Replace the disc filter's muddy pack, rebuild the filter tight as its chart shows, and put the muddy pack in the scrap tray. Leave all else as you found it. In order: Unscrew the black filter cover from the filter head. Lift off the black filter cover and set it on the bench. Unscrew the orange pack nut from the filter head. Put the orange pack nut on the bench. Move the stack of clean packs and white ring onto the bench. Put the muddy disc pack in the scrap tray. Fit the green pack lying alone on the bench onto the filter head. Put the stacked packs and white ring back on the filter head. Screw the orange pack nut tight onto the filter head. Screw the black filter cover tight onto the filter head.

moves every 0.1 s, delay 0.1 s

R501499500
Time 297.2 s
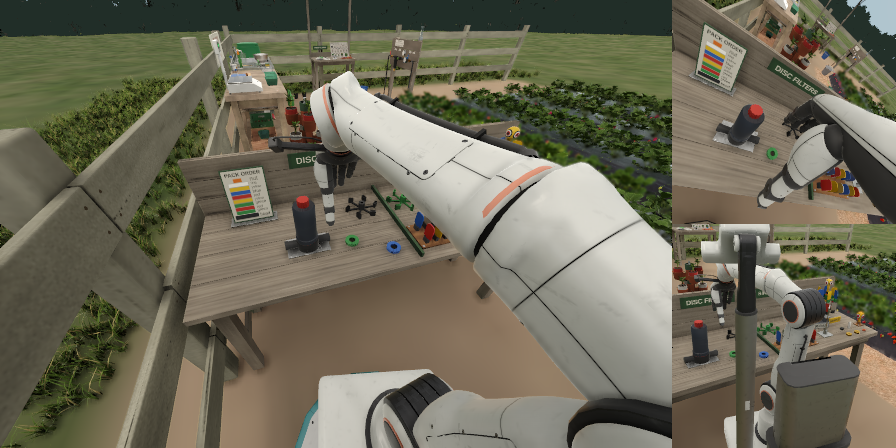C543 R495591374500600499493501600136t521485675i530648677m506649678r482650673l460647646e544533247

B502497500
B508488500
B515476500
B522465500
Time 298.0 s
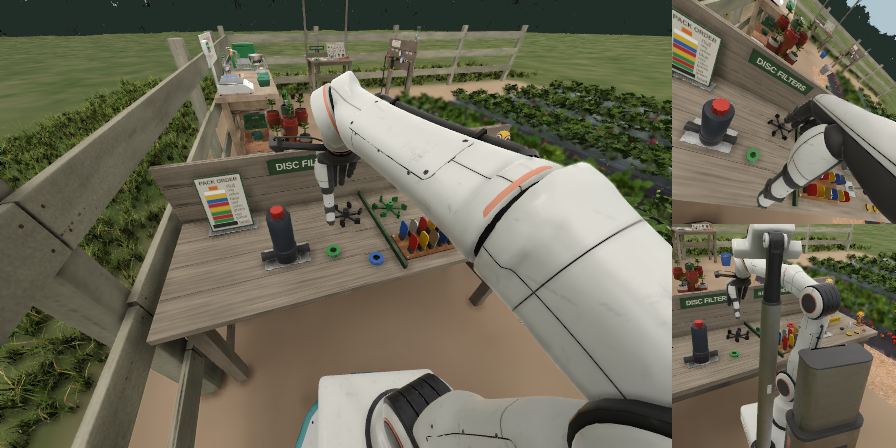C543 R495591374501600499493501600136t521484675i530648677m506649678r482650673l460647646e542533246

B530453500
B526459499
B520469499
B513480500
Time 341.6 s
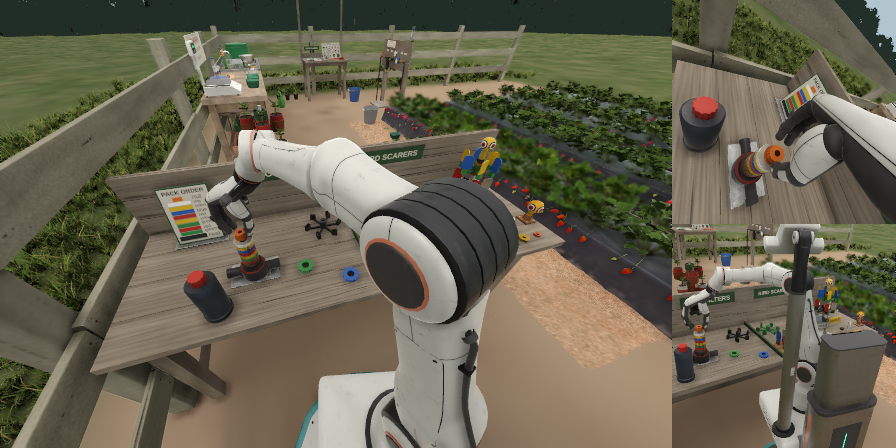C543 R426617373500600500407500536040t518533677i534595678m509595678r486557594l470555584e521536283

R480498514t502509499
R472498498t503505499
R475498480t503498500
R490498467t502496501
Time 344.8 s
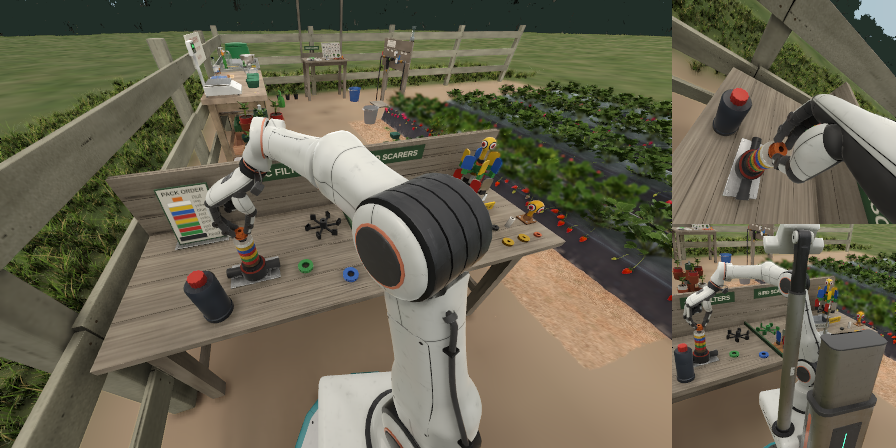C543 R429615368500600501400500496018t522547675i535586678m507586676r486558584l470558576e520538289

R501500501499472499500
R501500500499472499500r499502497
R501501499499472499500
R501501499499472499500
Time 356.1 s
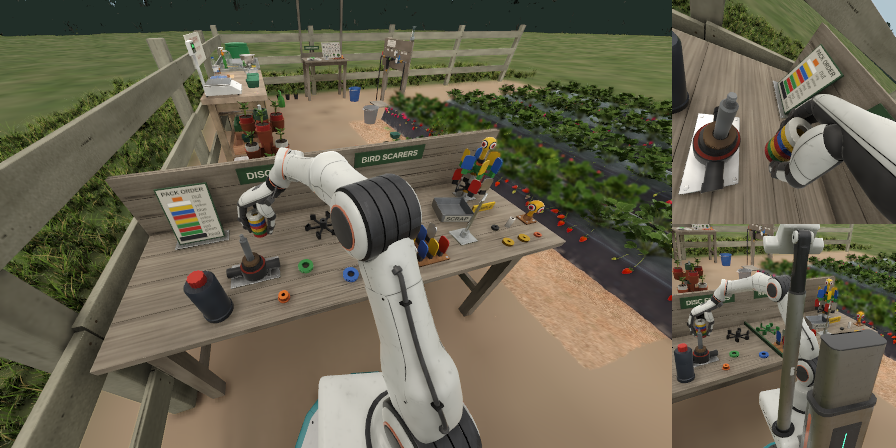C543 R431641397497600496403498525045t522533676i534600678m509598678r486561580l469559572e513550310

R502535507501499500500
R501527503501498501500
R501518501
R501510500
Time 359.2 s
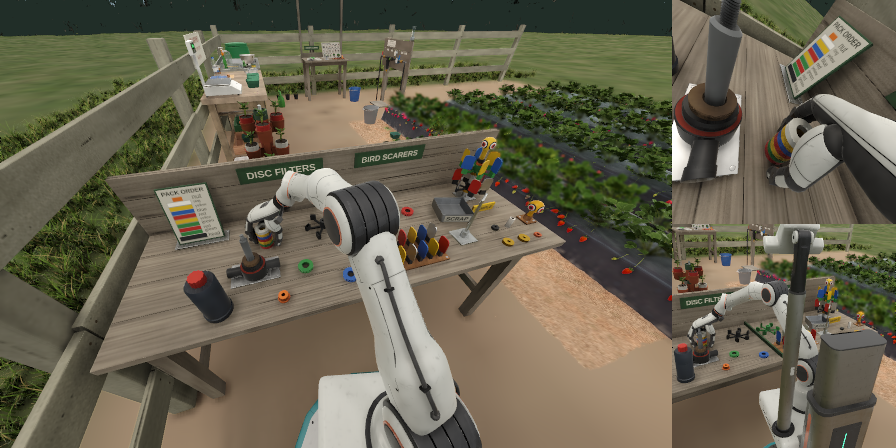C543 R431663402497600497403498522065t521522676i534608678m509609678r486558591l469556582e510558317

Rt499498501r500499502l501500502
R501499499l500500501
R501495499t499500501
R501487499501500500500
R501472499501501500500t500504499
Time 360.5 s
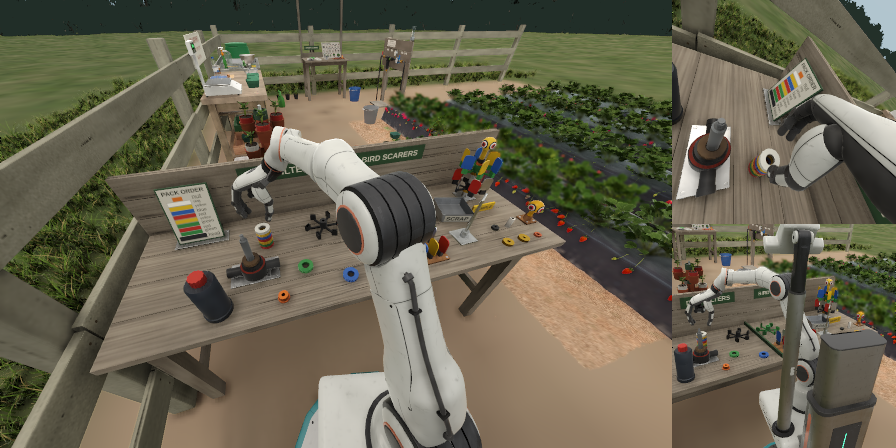C543 R431624397496600499404497529062t521524677i534608678m509609678r486557594l469556584e516545302

R497501447500502499500
R497518452500502500500
R498532461500502500500
R499544473499502500500
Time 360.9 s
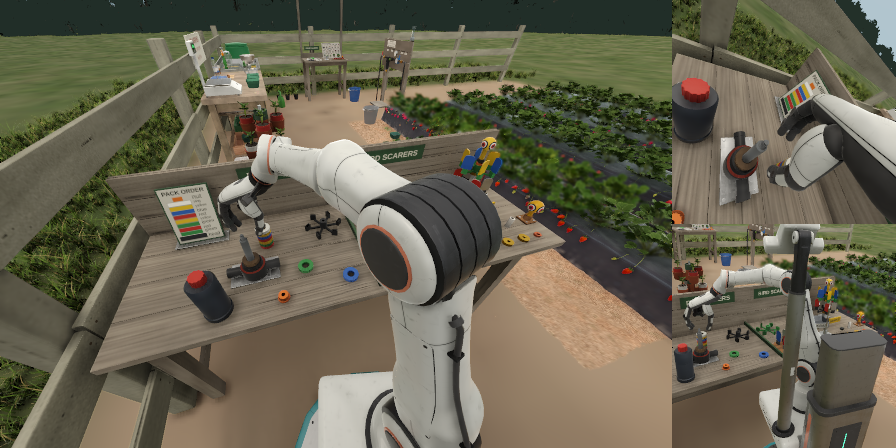C543 R429624376497600501405497532062t521524677i534608678m509609678r486557594l469556584e521537286

R500547487500502500500
R501541494500502500500
R502528498
R502513500500501500500
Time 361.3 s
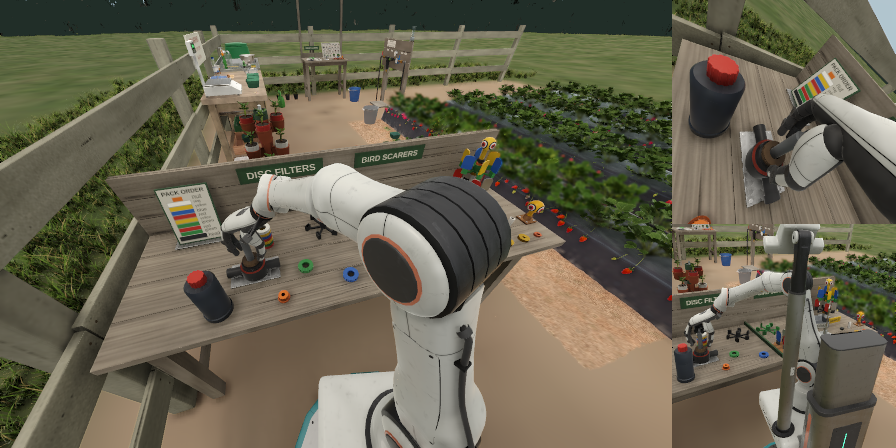C543 R429643368497600500406497535062t521524677i534608678m509609678r486557594l469556584e521537285

R501504500
hold
hold
hold
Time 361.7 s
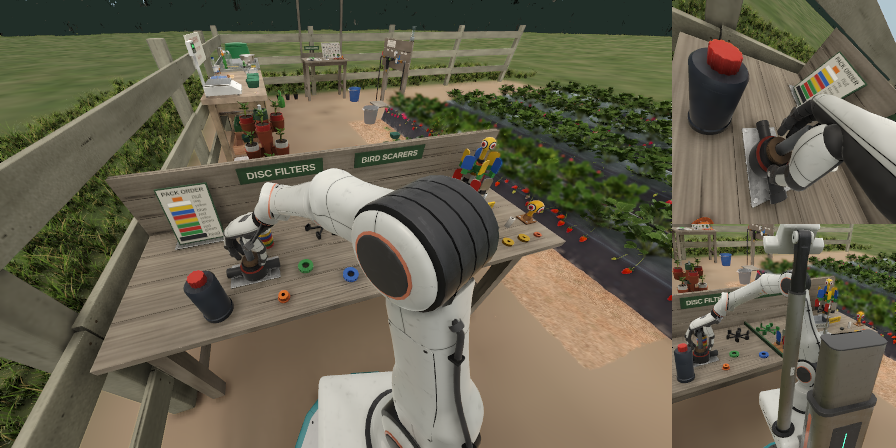C543 R429647368498600500407498536062t521524677i534608678m509609678r486557594l469556584e520537286

hold
Rt500505500i500495500m500496500
hold
Ri500495500m500495500
Rt500504500i500495500m500496500
Rt500504500i500495500m500496500
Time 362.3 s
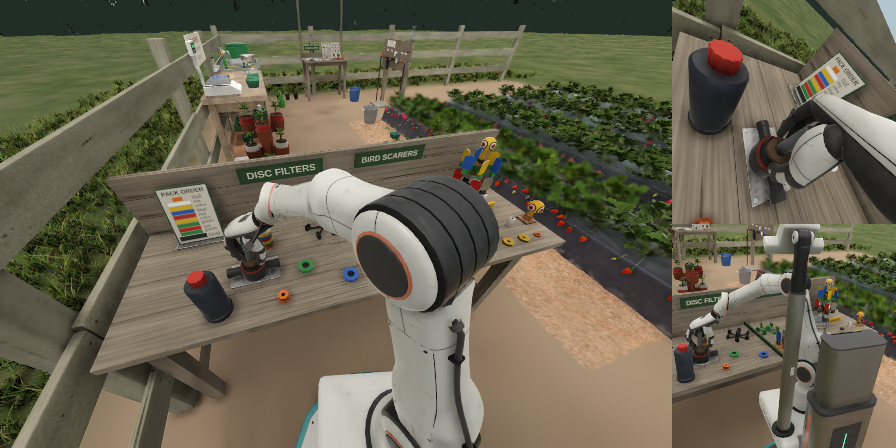C543 R429647368498600500407498536054t522529677i534603678m509604678r486557594l469556584e520537286

Rt500504500i500499500m500501500
Rt500504500i500501500m500501500
Rt500505499i499495499m500497499
Rt501520495i499487497m500489497r500501497l501500497
Rt503533490i498479495m499482494r500500496
Rt503537488i498478494m499481494r500500496l501501496
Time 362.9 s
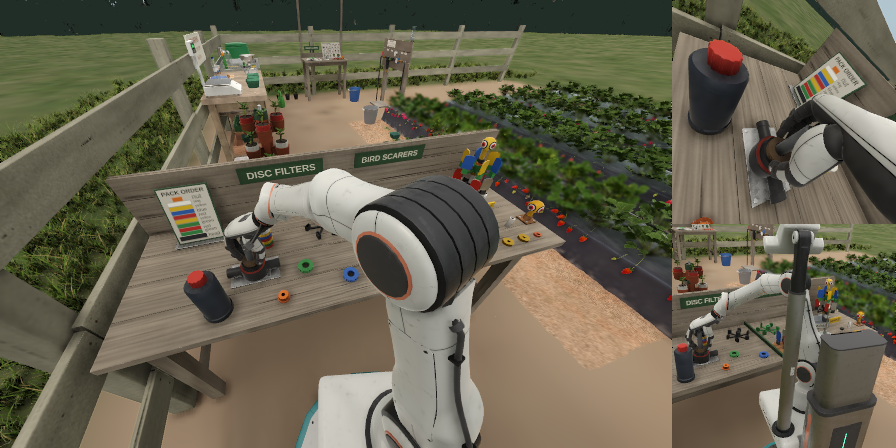C543 R429647368498600500407498536047t522534676i534601678m509603678r486557593l470556584e520537286

R501498499t503537488i497478494m499481494r500500496l501501496
Rm500481494r500500496
Rr500500496l501501497
Rr500501496l500501497
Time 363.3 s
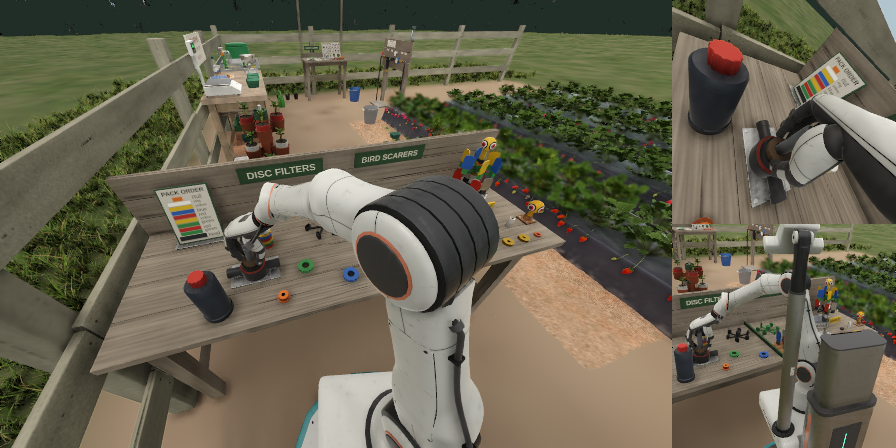C543 R429647368498600500407498536044t522535676i534600678m508601677r486557588l470557579e520537286

hold
Rr500501496l500501497
hold
R501497499r499501497l500501497
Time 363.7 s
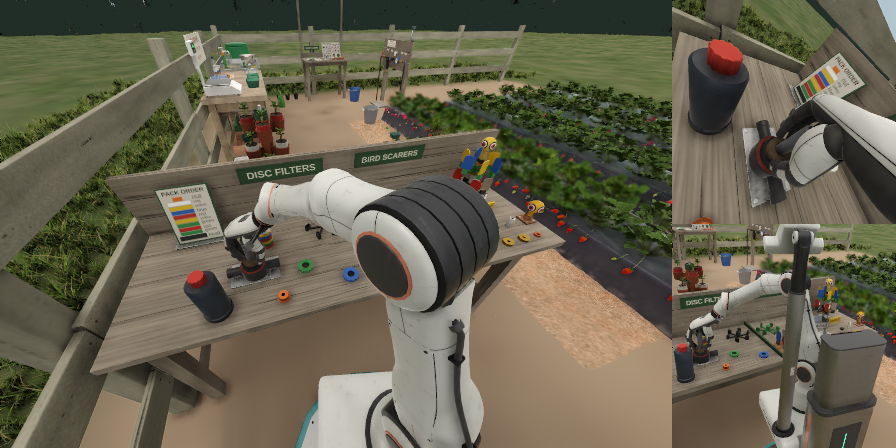C543 R429647368498600500407498536044t522535676i534600678m509601677r486558584l470558575e520537286

hold
Rr499502498
hold
hold
R501493499501501500500r500502499
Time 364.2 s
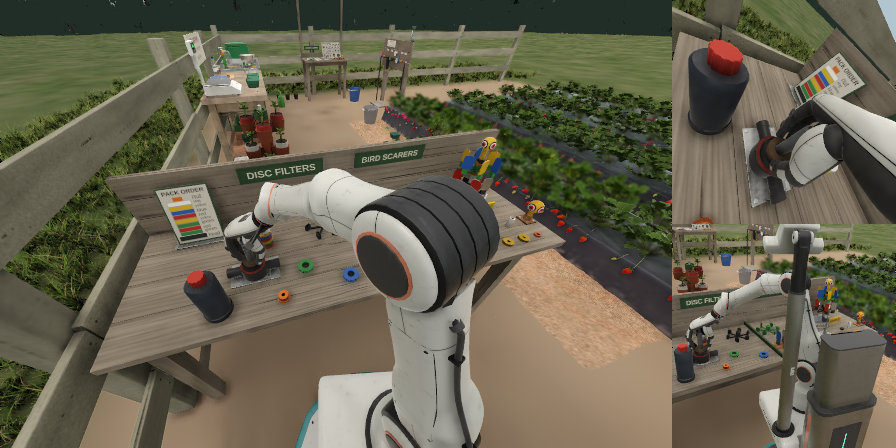C543 R429647368498600500407498536044t522535676i534600678m509601677r486560580l469559573e520537286

R501487499501502500500
R501474499500506500500
R501462499500510500500
R501448499500511501500
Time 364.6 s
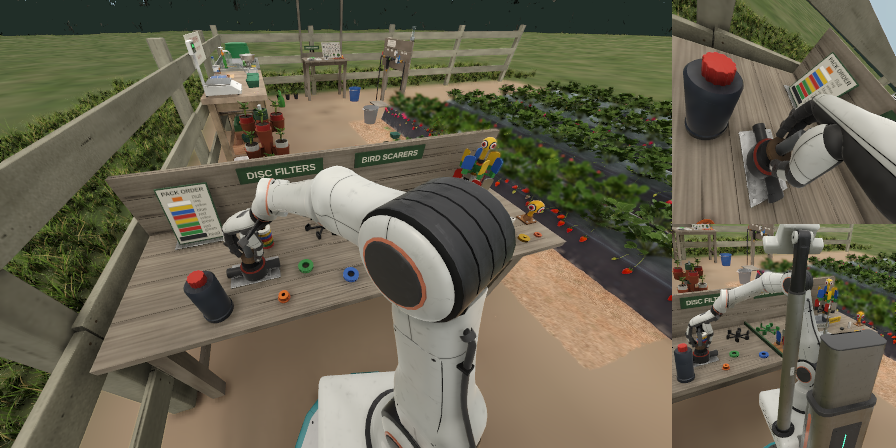C543 R429640368498600500409498542044t521535676i534600678m509602678r486561579l469559572e521536283

R501441499500511500500
R501439499501511500500
R502440499501511500500
R505441500500512500500
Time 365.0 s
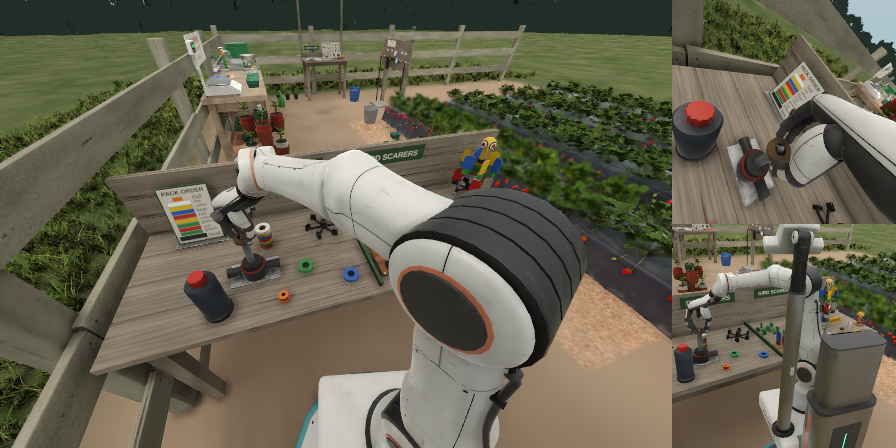C543 R429617368497600502418497557044t521535676i534600678m509601678r486561579l469559572e527534275

R511453503499512499500
R523466508499511499500
R535475513499511499500
R545488517500511499500
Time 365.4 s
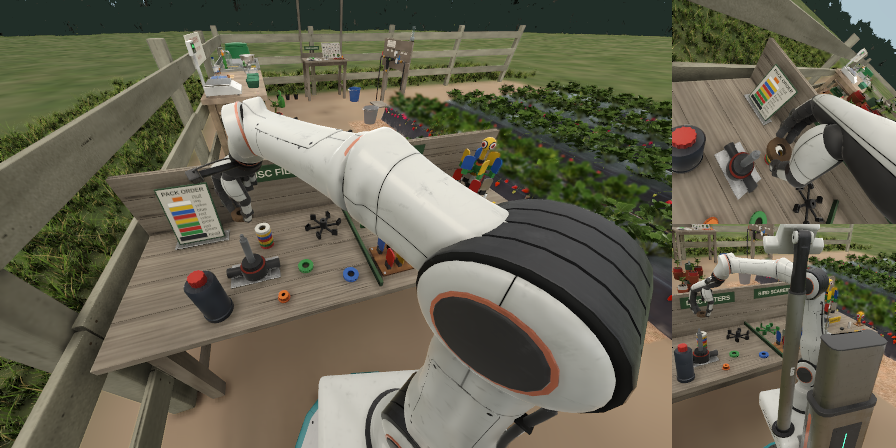C543 R434599370497600502428497569044t521535676i534600678m509601678r486561579l469559572e531533271

R549500519500511499500
R550509519499511499500
R550512519500511499500
R550515519500511499500
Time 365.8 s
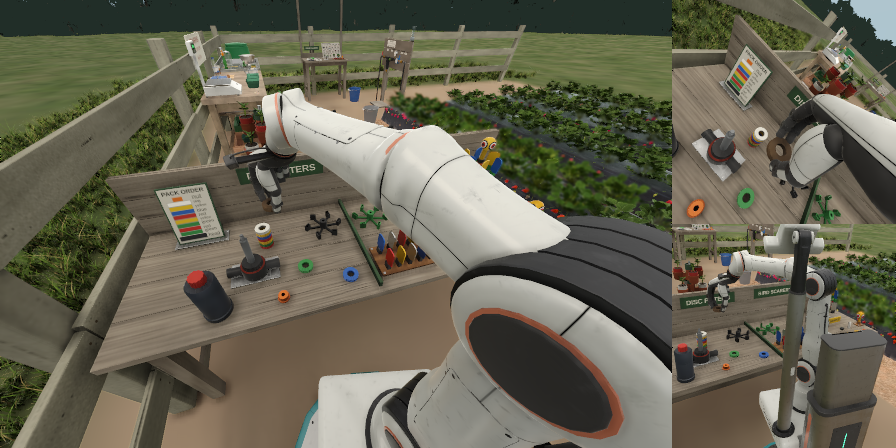C543 R456597379497600502443497582044t521535676i534600678m509601678r486561579l469559572e535532266

R549515519500511499500
R549516519500511499500
R550515519500511499500
R550515519500512498500
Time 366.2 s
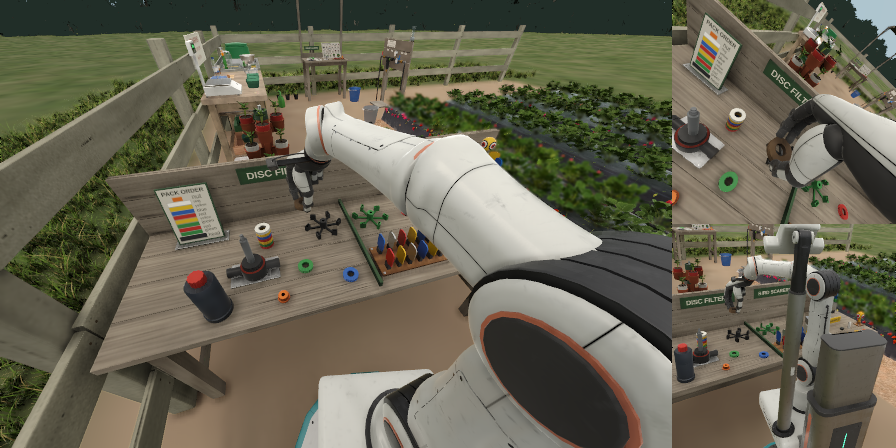C543 R475602387497600502455497589044t521535676i534600678m509601678r486561579l469559572e537532263

R549515519500512498500
R550515519500511499500
R550516519500511499500
R550516519500512499500
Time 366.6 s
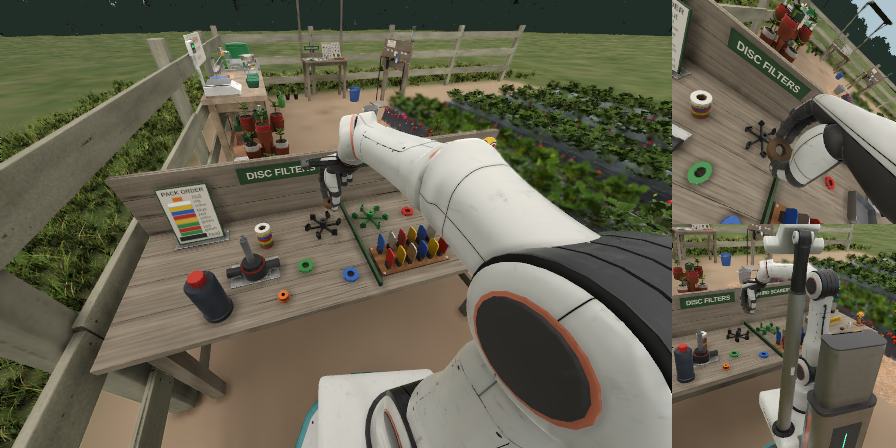C543 R499609397498600502474497596044t521535676i534600678m509601678r486561579l469559572e537532264

R550515519500512499500
R550515519500511498500
R549515519500511498500
R549515519501511499500
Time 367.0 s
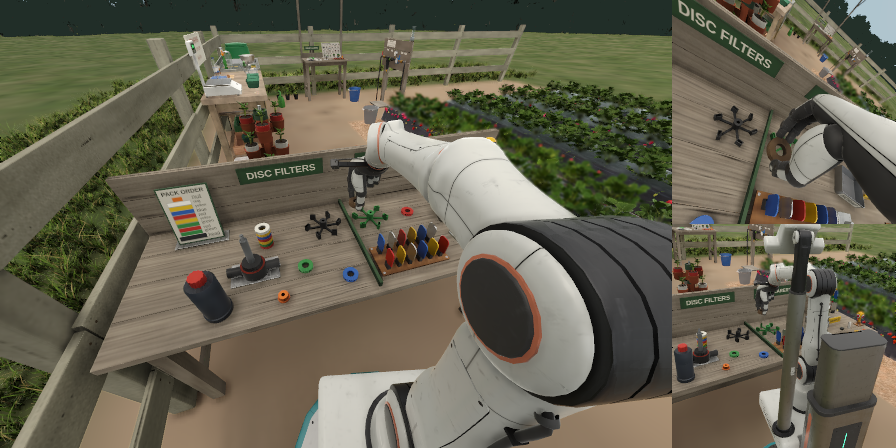C543 R520615405499600502490498600044t521535676i534600678m509601678r486561579l469559572e537532269

R550515519501512499500
R549515519500512499500
R549515519500512499500
R550515519500511499500
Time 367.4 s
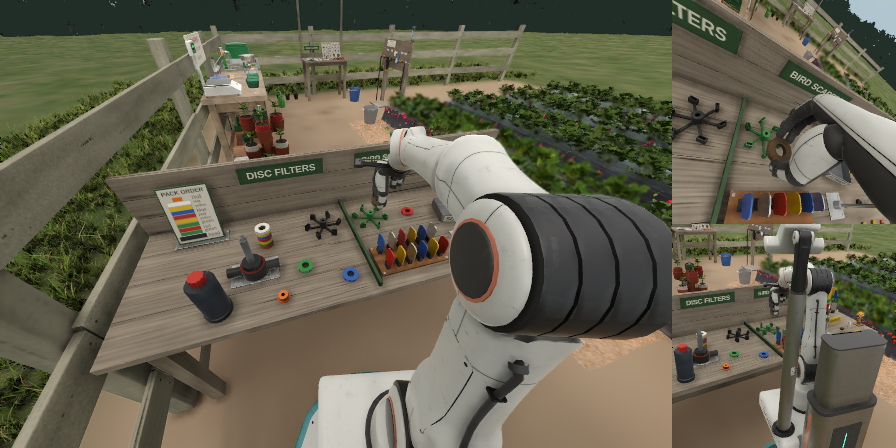C543 R541621414499600502508498600044t521535676i534600678m509601678r486561579l469559572e538533277

R550515519501511499500
R550515519501512498500t505537488
R549515519500512498500
R548515519500511499500
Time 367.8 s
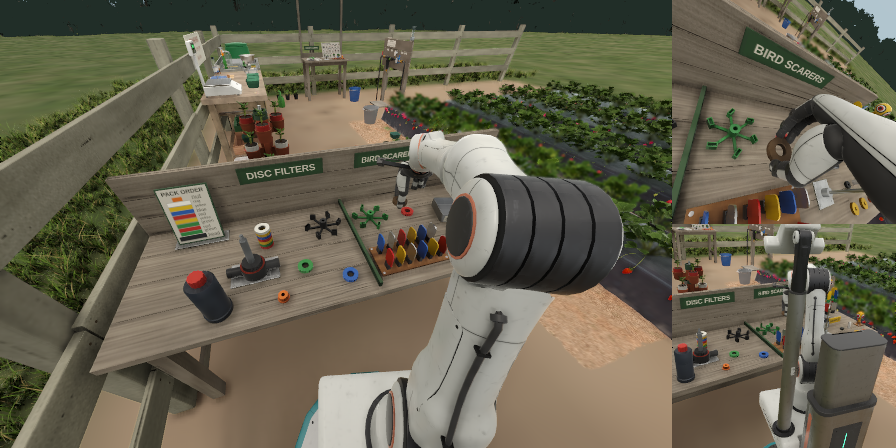C543 R562626423500600502525498597044t522535676i534600678m509601678r486561579l469559572e542536287

R550516519501511499500
R550515519501512499500
R549515519500512499500
R549515519500512499500
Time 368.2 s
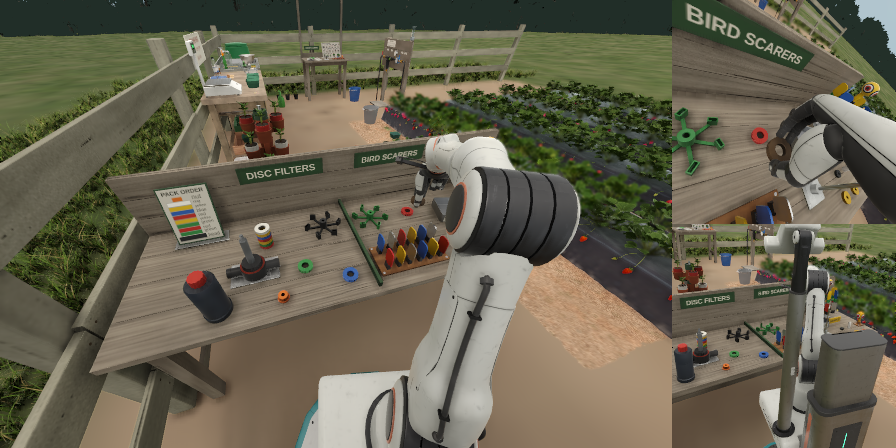C543 R580632431500600502539498592044t522535676i534600678m509601678r486561579l469559572e547541299

R550515518501512499500
R549515518501511499500
R549515519501511499500
R548515519501512498500
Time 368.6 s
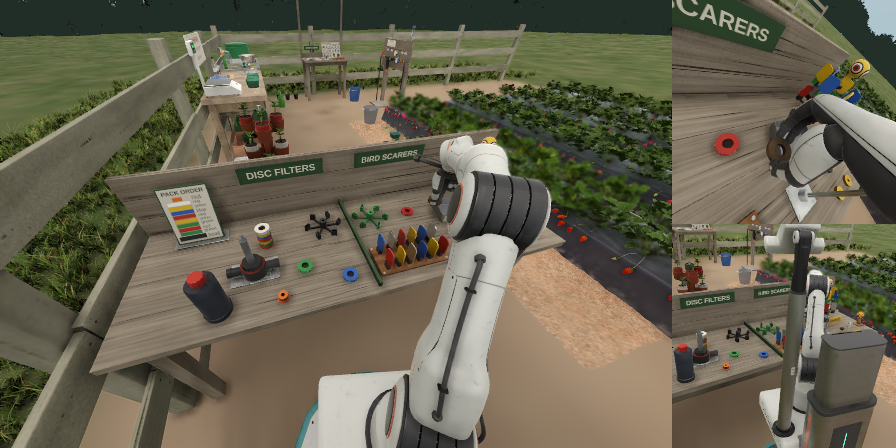C543 R602637439500600502555499584044t522535676i534600678m509601678r486561579l469559572e555549312

R549515519500512498500
R546515518500511499500
R542514516501511499500
R530510511501512499500
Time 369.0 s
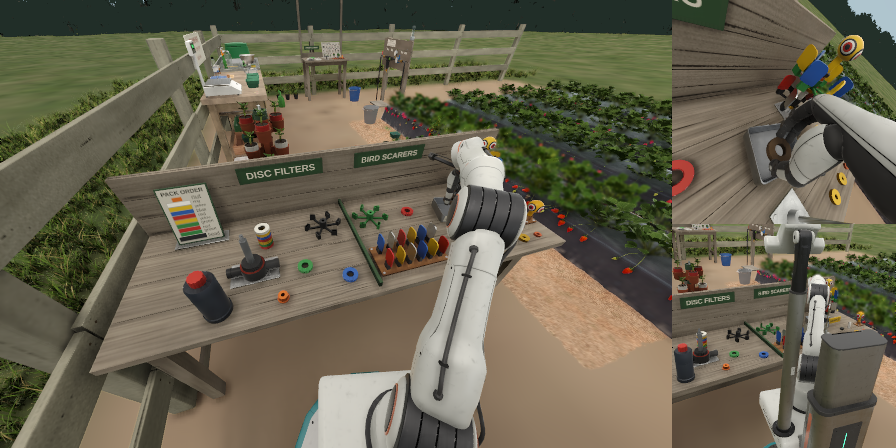C543 R625644448500600501570499572044t522535676i534600678m509601678r486561579l469559572e563563324

R518506507501511499500
R506503503500506498500
R500502501500502499500
hold
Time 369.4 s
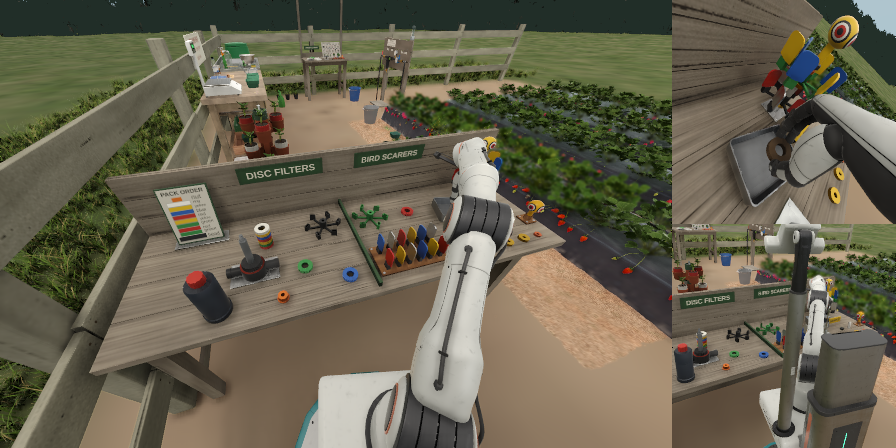C543 R632646451501600502578498562044t522535676i534600678m509601678r486561579l469559572e567573330

hold
R499500499500500499500
hold
Rt503537488i497479495
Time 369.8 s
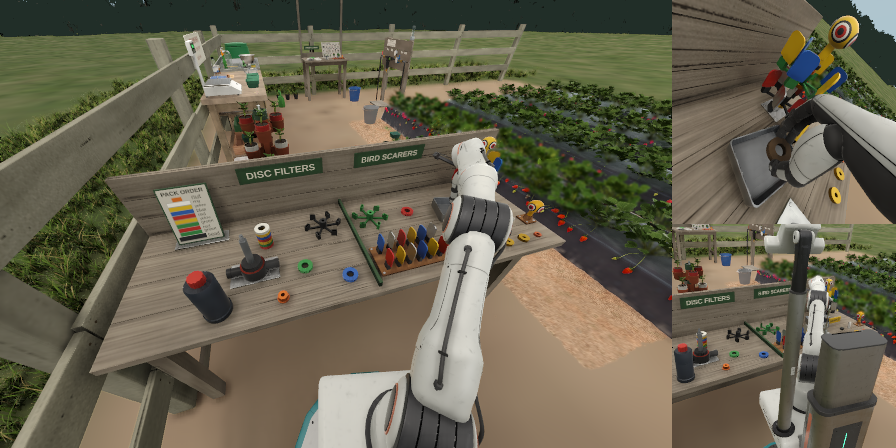C543 R632647451502600502579497562044t522535676i534600678m509601678r486561579l469559572e567573330

hold
hold
hold
R499499499
R498500499
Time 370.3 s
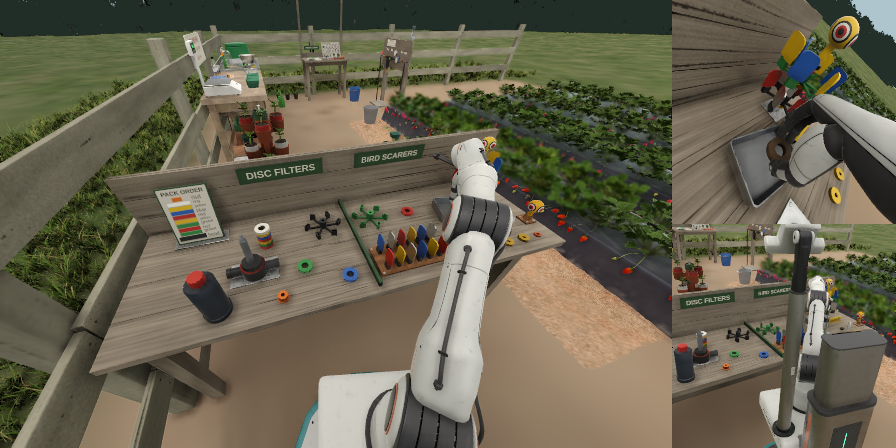C543 R632647451502600502578497562044t522535676i534600678m509601678r486561579l469559572e567573330

hold
hold
hold
R497503498
R495510498500499500500
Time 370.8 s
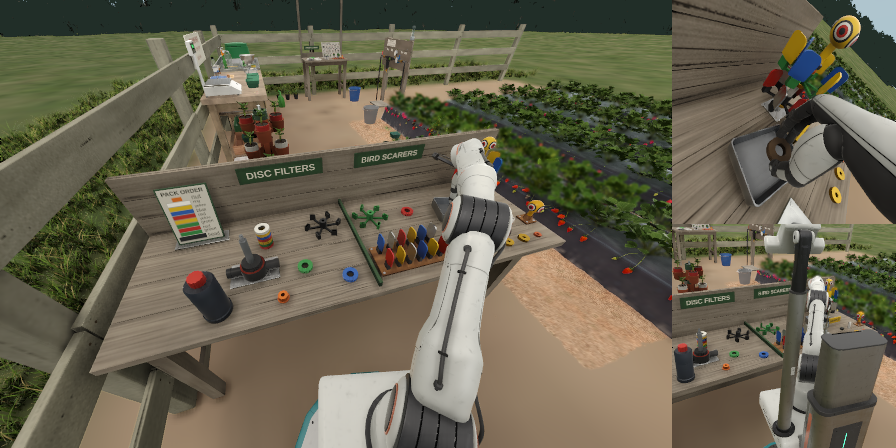C543 R631647451502600502578497562044t522535676i534600678m509601678r486561579l469559572e567573330

R495520498
R496526498
R497525498
R498519499
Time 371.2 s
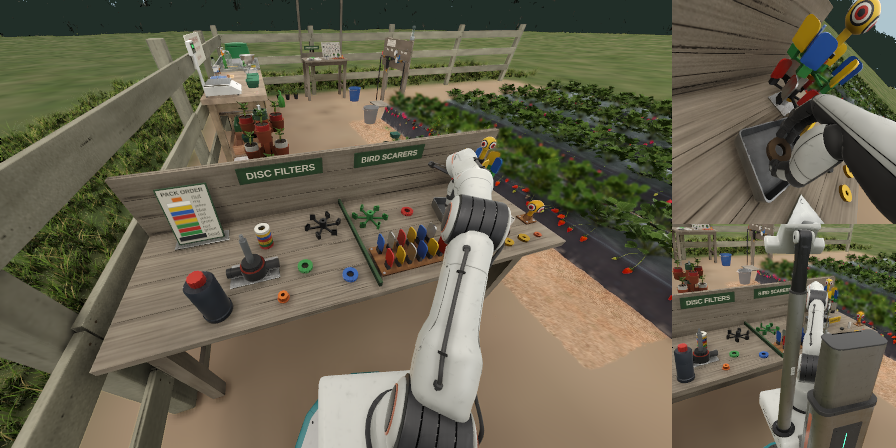C543 R629657451502600501578497563044t522535676i534600678m509601678r486561579l469559572e566573331

R499512499
R500507499t502537488
R500502499
hold
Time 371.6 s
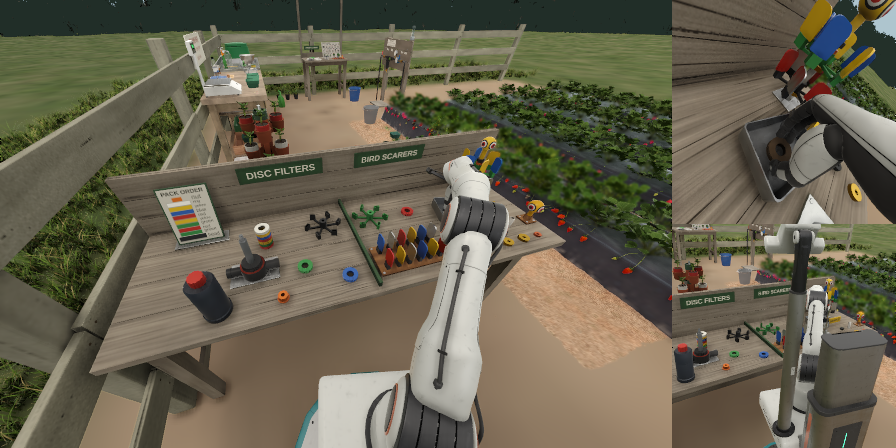C543 R629662451502600502578497563044t522535676i534600678m509601678r486561579l469559572e566574331

hold
hold
hold
R500500499
R500501499
hold
R499501499
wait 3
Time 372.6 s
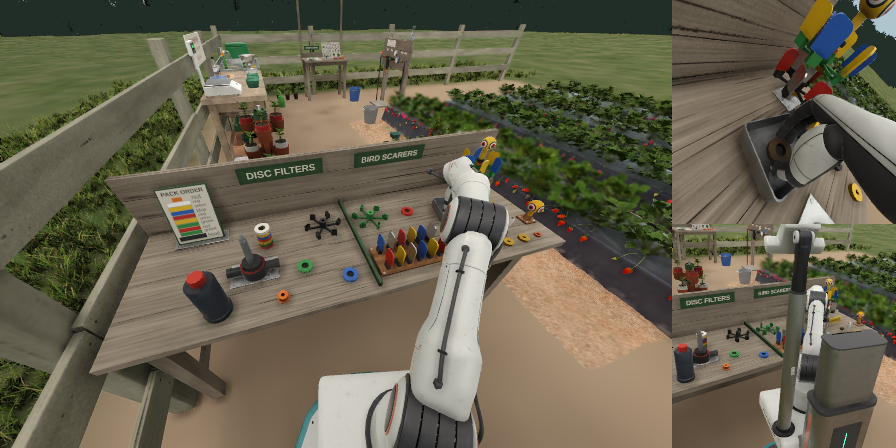C543 R629662451502600502578497563044t521535676i534600678m509601678r486561579l469559572e566575332

R499500499t502519496i499489498m500490497
Rt501500500i500499500m500499500
R499499499t500499500i500501500m500501500
Rt500499500i500502500m500501500
R499498499t500499500i500502500m500502500
R500496499t500498500i500502500m500502500
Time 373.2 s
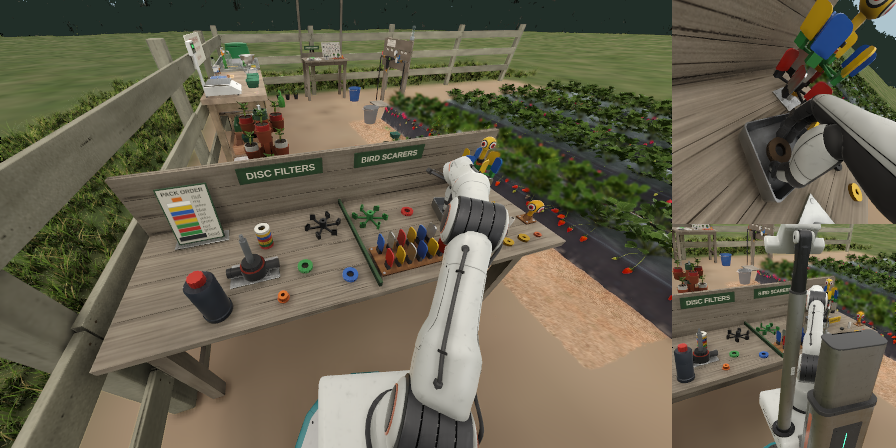C543 R629662451502600502578497563049t521532676i534602678m509603678r486561579l469559572e566575332

R500489499t500490500i499508500m500509500r500498505l500498504
R499480499t500491500i499506500m500508500
R499465499t500494500m500504500r500497510l501497508
R497453498m500498500
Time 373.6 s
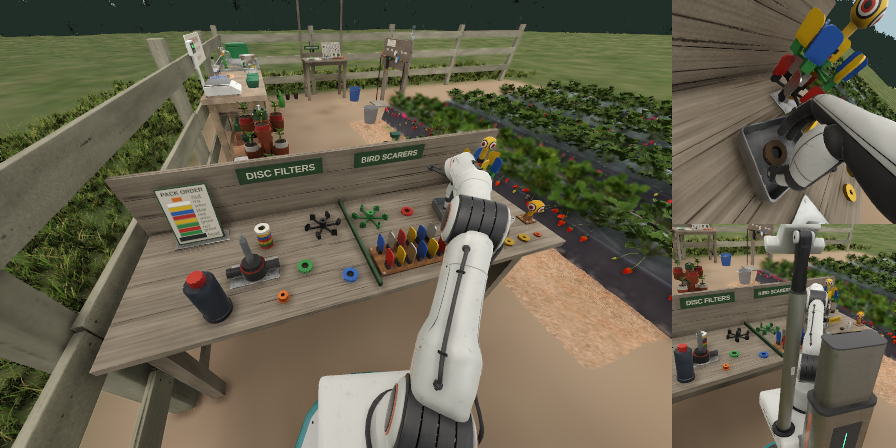C543 R629658451502600502578497563063t521525677i534608679m509611678r486559583l469557576e566573331

R491447495r500500505l500500504
R481452490r500500503l500500502
R469462484r500500503l501500503
R458473479l501500502
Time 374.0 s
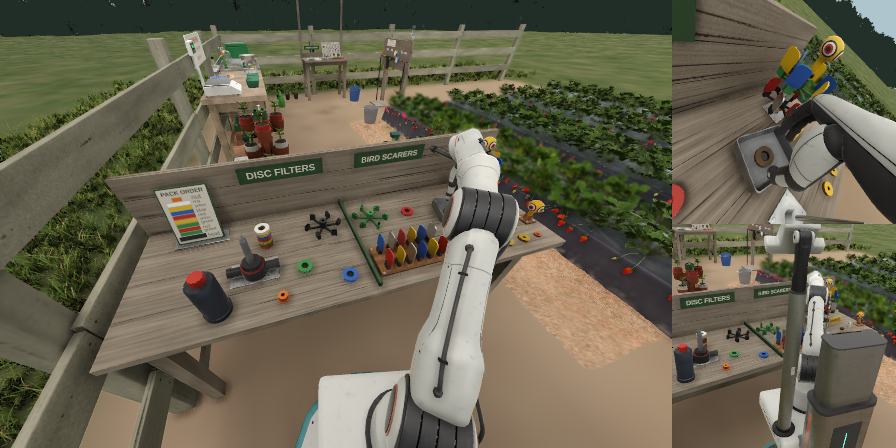C543 R624636448502600502578497563064t521523676i533609679m509609678r486558591l469556582e563566326

R452485477r500499502l501500502
R451494476
R450500475
R451503475
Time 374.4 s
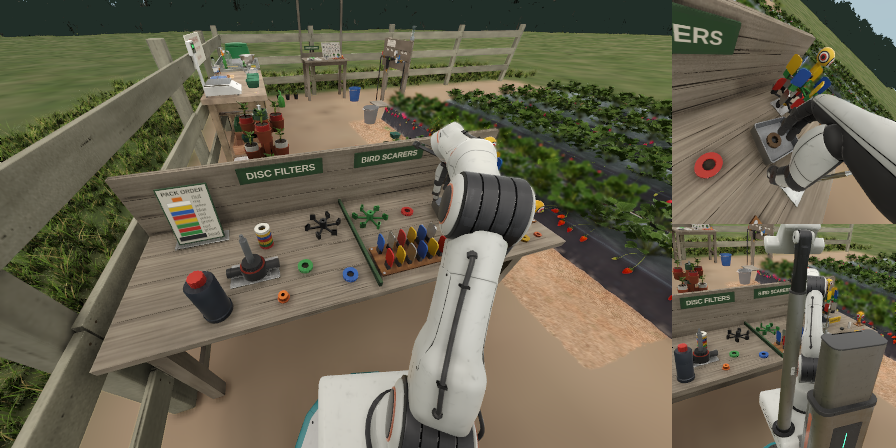C543 R604630438503600503578496562064t521523677i533609679m509609678r486557594l470556584e553551315

R451504475
R449505475
R450505476
R451505476
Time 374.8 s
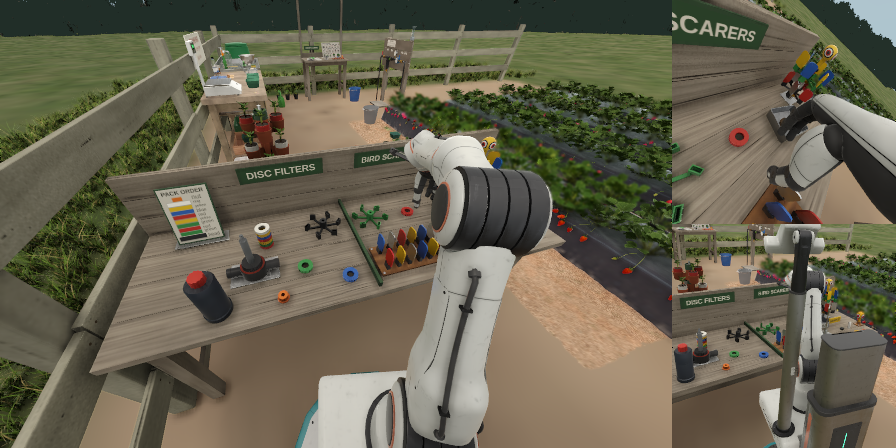C543 R585631429503600503578496562064t521523677i533609679m509609678r486557594l470556584e544542303

R451505475
R451504475499499502500
R450505475
R450505476
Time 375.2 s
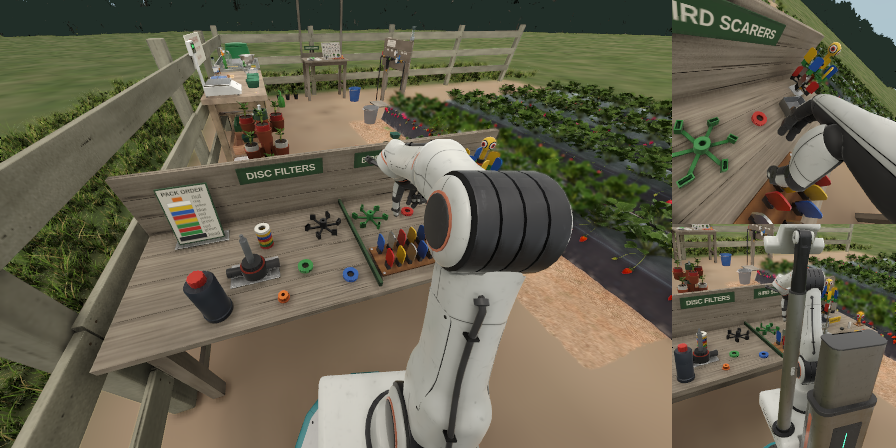C543 R562633417503600503578496563064t521523677i533609679m509609678r486557594l470556584e538538293

R450505476
R450504475
R451504475499497501500
R451505475499493501500
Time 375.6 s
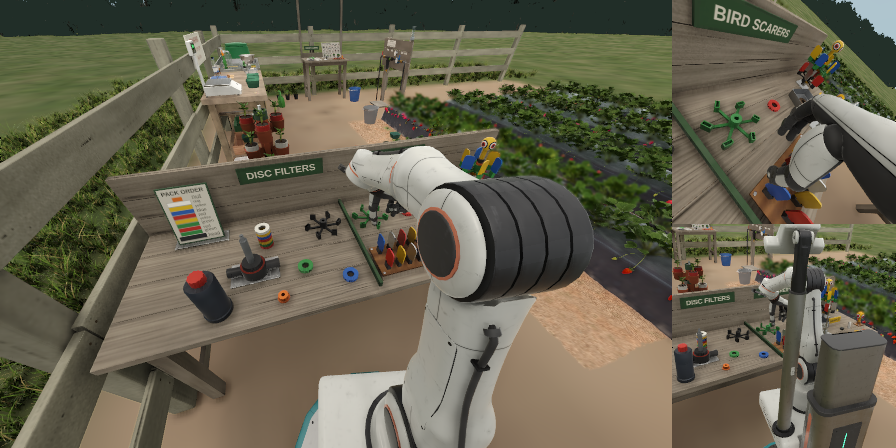C543 R543635408503600503578496563064t521523677i533609679m509609678r486557594l470556584e534535285

R451505476498487501500
R450504475498482501500
R451504475499481501500
R451504475500481501500
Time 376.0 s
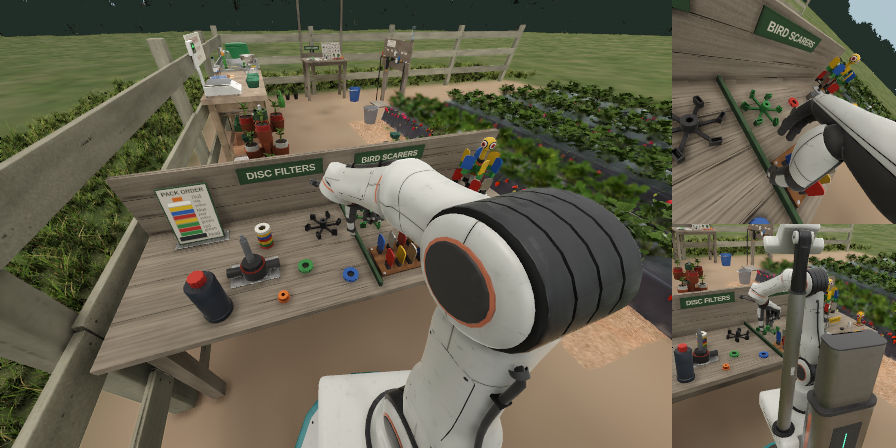C543 R519637396503600503563496578064t521523677i533609679m509609678r486557594l470556584e533533277

R451504476499480501500
R451505476499480502500
R451506475499480502500
R452508476499481501500
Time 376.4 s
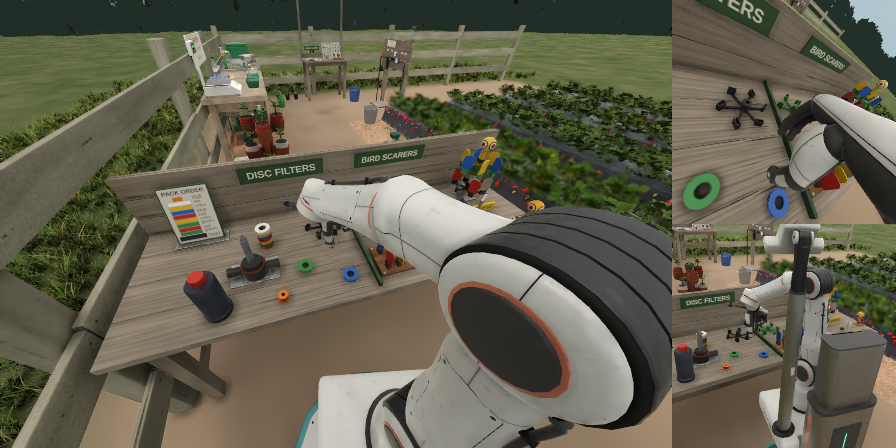C543 R500639387502600503541496591064t521523677i533609679m509609678r486557594l470556584e534532269

R452513477499481501500
R454519477499480502500
R462527481499480502500
R473532486499480501500
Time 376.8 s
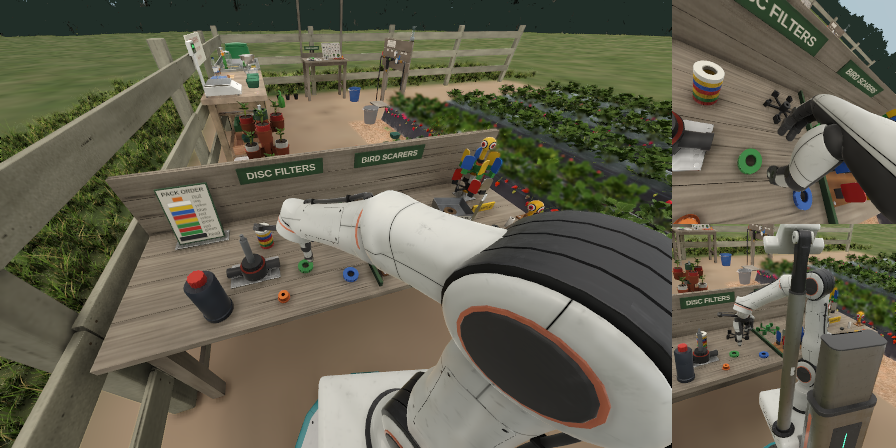C543 R478645376501600503510497599064t521523677i533609679m509609678r486557594l470556584e534532267

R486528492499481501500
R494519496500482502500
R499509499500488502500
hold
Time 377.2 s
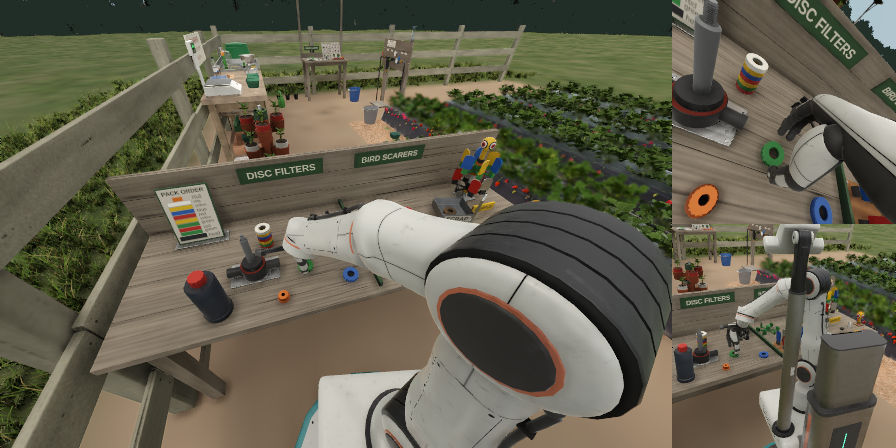C543 R472655373501600503486497599064t521523677i533609679m509609678r486557594l470556584e532533270

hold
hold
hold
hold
